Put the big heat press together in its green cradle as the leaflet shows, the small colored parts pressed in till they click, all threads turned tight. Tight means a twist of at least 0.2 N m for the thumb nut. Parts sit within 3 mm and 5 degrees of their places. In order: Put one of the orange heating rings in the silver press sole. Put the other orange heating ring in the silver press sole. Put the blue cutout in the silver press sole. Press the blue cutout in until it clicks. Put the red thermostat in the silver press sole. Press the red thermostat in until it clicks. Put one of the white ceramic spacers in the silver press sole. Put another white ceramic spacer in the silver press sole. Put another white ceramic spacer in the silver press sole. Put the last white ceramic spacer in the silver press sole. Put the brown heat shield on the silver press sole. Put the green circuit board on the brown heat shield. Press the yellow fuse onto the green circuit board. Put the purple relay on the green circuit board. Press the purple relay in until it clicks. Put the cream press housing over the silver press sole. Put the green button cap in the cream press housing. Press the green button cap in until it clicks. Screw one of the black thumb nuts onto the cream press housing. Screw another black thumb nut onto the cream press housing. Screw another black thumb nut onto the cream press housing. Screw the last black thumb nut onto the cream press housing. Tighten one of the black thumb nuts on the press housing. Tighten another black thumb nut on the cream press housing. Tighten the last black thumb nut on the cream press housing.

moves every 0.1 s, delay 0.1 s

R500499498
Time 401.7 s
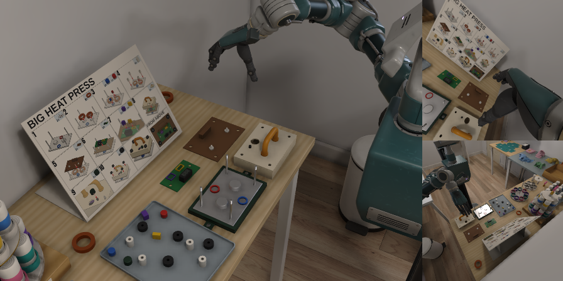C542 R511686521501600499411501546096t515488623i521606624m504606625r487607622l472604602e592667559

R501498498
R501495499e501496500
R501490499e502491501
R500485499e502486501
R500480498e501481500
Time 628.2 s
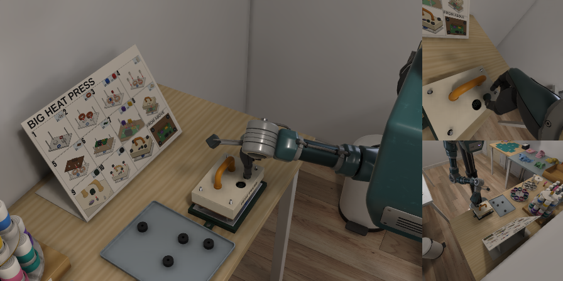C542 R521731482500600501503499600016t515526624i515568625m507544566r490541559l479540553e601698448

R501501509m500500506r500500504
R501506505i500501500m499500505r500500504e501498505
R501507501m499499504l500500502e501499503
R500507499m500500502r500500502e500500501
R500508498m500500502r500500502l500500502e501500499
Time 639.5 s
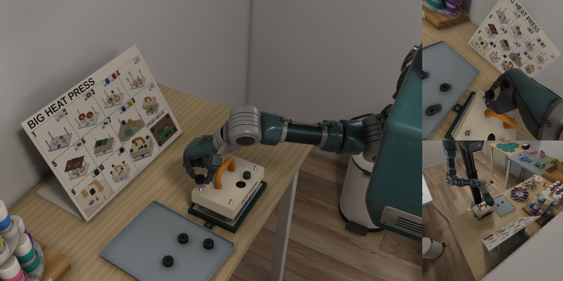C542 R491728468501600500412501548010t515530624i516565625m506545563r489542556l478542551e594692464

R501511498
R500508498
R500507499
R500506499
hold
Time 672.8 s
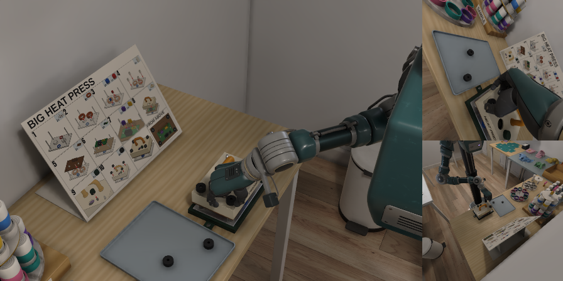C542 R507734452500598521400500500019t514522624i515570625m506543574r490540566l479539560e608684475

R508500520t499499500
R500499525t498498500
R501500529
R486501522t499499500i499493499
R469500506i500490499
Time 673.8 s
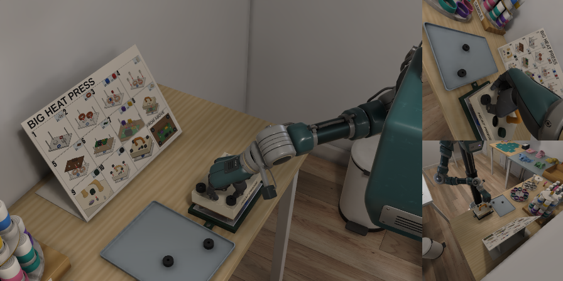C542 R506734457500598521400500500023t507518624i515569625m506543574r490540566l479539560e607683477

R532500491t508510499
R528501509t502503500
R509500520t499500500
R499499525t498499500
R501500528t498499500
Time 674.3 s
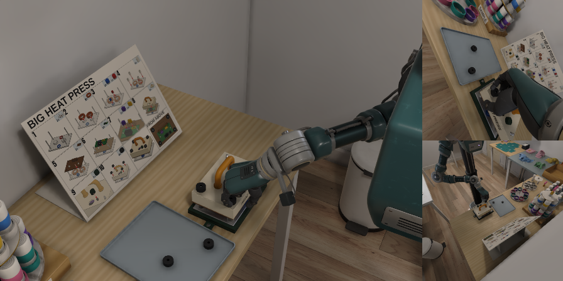C542 R514734455499598520400499499018t517524624i517572625m506543574r490540566l479539560e614679479

R496502514i498496500
R488502495500501499500i498490499
R486500485495497499500i500493499
R493499491490494499500i500495499e493490512
R499500500486493499500i500499500
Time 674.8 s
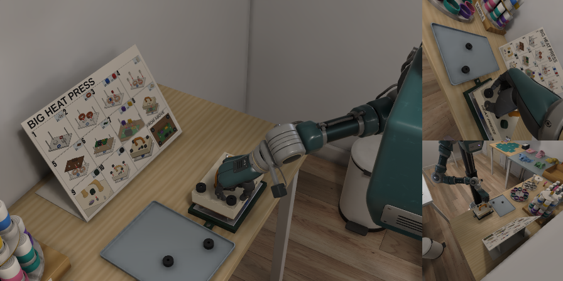C542 R510735457500599516400501497017t515524624i515569625m506543574r490540566l479539560e611678481

R501500503486494500500i500501500
R500500502491496500500i500502500
R500499500496498500500i500501500
hold
hold
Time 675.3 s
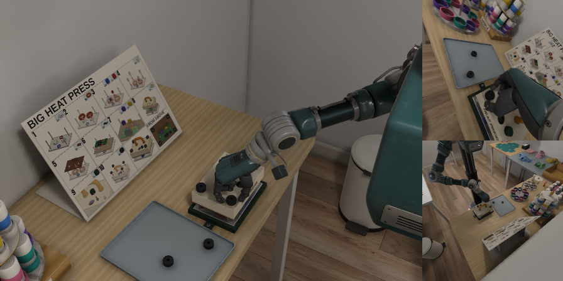C542 R510735457500600500401500490018t515524624i515569625m506543574r490540566l479539560e611673486

hold
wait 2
Rt500502500i500498500
R501500499t500508500i500493500
Rt500509500i501491500
Rt501507499i501494499m500500499r500500499l500500499
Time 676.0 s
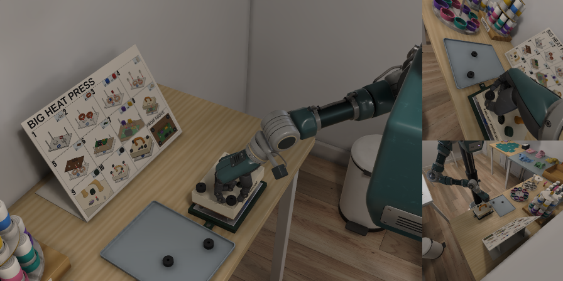C542 R510735457500600500401500490010t515529624i515565626m506543574r490540566l479539560e611673486

Rt501515495i502485495m500500497r500500497l500500497
R500500499500502500500t503524491i504476490
R500499498500511500500t502525490i504475489m500500497r500500497l501500497
R500499498500522500500t503526490i504474489m500500497r500500497l501501498
R500499498500528501500m500500497l501501498
R500499499500529501500m500500497r500500497l500500498
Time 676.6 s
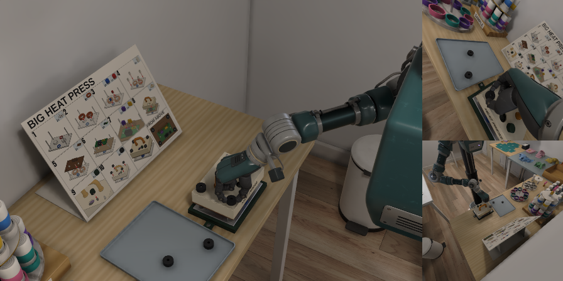C542 R510735457500600500400500510008t512531624i517563625m506543570r490540562l479540556e613680479

R500499499500529500500t507526490m500500497l500500498
R500499499501529500500t510526490m500500497r500500497l500500498
R500499499501529500500
R500500499500499500500t511526490m500500497r499501498l500501498
hold
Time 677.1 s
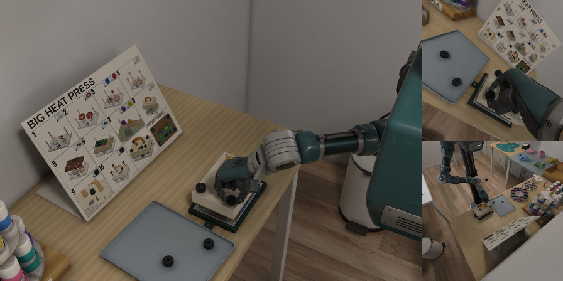C542 R510735457500600500416500555007t510531623i518563625m506543566r491540558l479540553e612689466

R501499500
Rt508527489m500501499r500501499l500501499
hold
Rt508524491i502476490m500501499
Rt504511497i500489497
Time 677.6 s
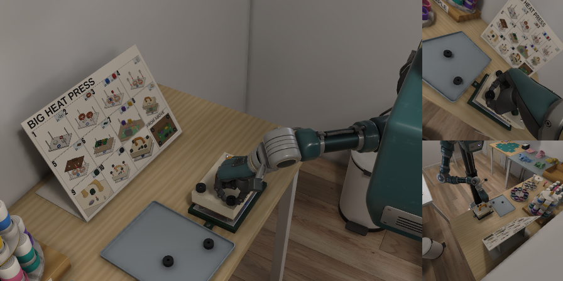C542 R510735458500600500410500543008t514531624i519563625m506544563r490542556l478542551e612687469

Rt499500500i498500500m500499501r500499501l500499501
R500499496t498499500i496501500m500499501
R500499498t500498500i499501500
R500496498t501498500i499502500
R499491497t501496500i500503500
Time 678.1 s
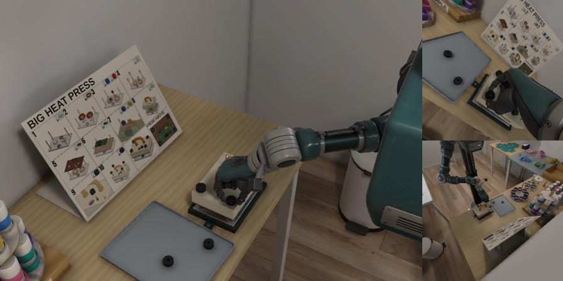C542 R510735457500600499410500543011t513528624i519566626m506544564r490541557l478541552e612687469

R493490489500497500500t501492500i498508500m500500505r500500502l501499502
R486495478501494500500i498507500m500500506r500501505l501498503
R478505468501491500500i497504500m500499507r500500505l501499505
R475514464501491500500m500500506e473511487
R477521467500491500500r500500502l500500503
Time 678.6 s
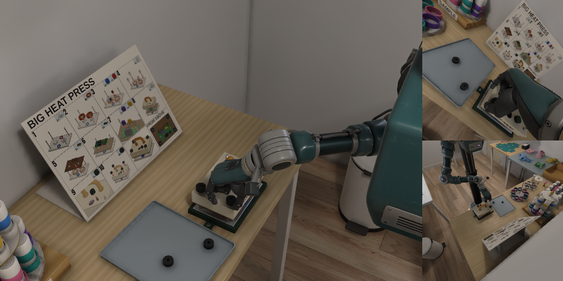C542 R505733450500600500407500536023t515521624i517573626m506543570r490541562l479539555e606690467

R482524473500492500500r500500502
R489522483500495500500r500500502l500500502
R495517491m500500501r500500502
R499510497
hold
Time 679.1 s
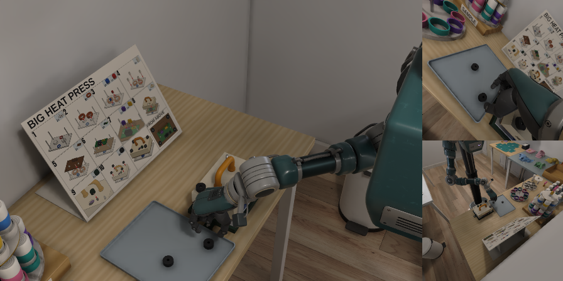C542 R496743439500600500403500526023t515520624i516573626m506543574r490541565l478539559e598694461

hold
hold
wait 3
R500503499
R500508499
R500516499
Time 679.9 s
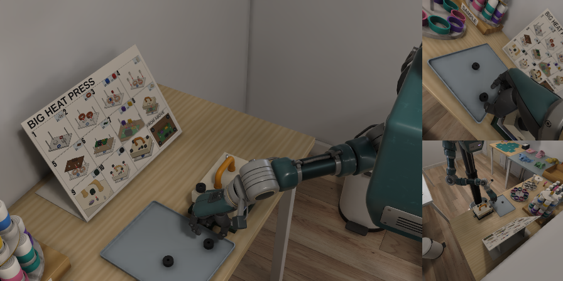C542 R496745439500600500403500526023t515520624i516573626m506543574r490541566l478539559e598694460

R499520499
R499518499
R500512499
hold
hold
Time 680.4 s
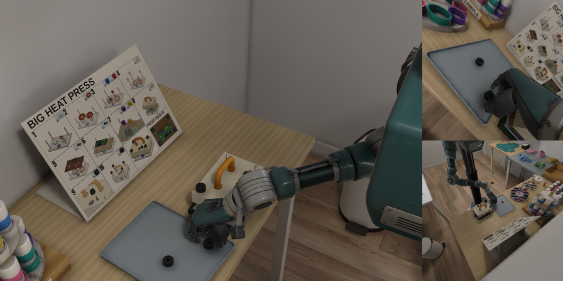C542 R496753439500600500403500526023t515520624i516573626m506543574r490541566l478539559e598695458

hold
hold
R500500499
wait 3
Rt500505500i499494499
R501499499t501511501i500488500
Rt500511500i500489500
R500500499t500503499i500497499
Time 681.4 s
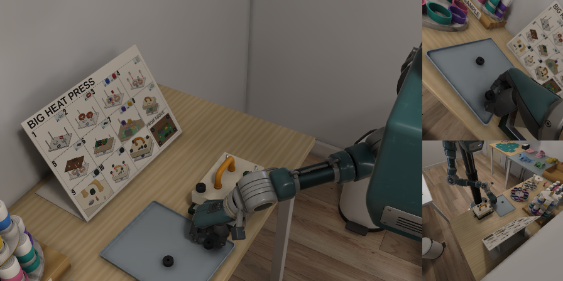C542 R496753439500600500403500526013t515527625i515566626m506543574r490541566l478539559e598695458

Rt501507498i501493498m500500498r500500499l500500499
Rt502512496i502488496m500500497r500500497l501500497
Rm500500497
Rt501512497i501489497m500500497r500500497
Rm500500497r500500497l501500498
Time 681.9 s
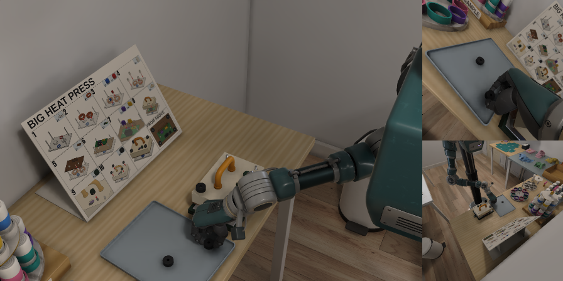C542 R496753439500600500403500526010t515529624i516564625m507543571r490541563l479539557e598695458

Rm500500497l500500498
Rm500500497r500500497l500500498
R500499499m500500497l500500498
R500494499m500500497r500501497l500501498
R501486499500499500500
